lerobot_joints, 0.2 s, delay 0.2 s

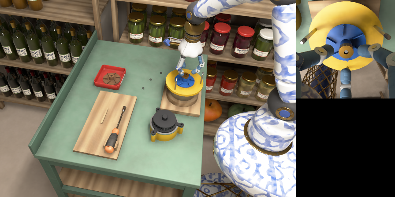R joints 19 16 -21 118 8 46 77, 362 -238 173, 0 0 -100, -55 -84 0, 41, tips 0 -29 146, 25 15 147, -25 15 147. Torso joints 587. Base. Camera 386 595 879, 10 -67 -73, -98 -18 3
{"j1.pos": 19.3, "j2.pos": 16.4, "j3.pos": -21.5, "j4.pos": 118.4, "j5.pos": 8.3, "j6.pos": 46.3, "j7.pos": 77.5, "grip.pos": 29, "thumb_x.pos": 0.0, "thumb_y.pos": -28.6, "thumb_z.pos": 146.5, "index_x.pos": 24.7, "index_y.pos": 14.9, "index_z.pos": 146.6, "middle_x.pos": -24.7, "middle_y.pos": 14.7, "middle_z.pos": 146.6, "t1.pos": 586.9, "forward.pos": 0.0, "left.pos": 0.0, "turn_left.pos": 0.0}

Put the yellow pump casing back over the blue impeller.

{"j1.pos": 19.0, "j2.pos": 15.4, "j3.pos": -21.8, "j4.pos": 117.5, "j5.pos": 7.6, "j6.pos": 48.2, "j7.pos": 78.0, "grip.pos": 29, "thumb_x.pos": 0.0, "thumb_y.pos": -29.4, "thumb_z.pos": 146.5, "index_x.pos": 25.0, "index_y.pos": 15.4, "index_z.pos": 146.6, "middle_x.pos": -24.7, "middle_y.pos": 14.5, "middle_z.pos": 146.6, "t1.pos": 586.9, "forward.pos": 0.1, "left.pos": 0.1, "turn_left.pos": 0.0}
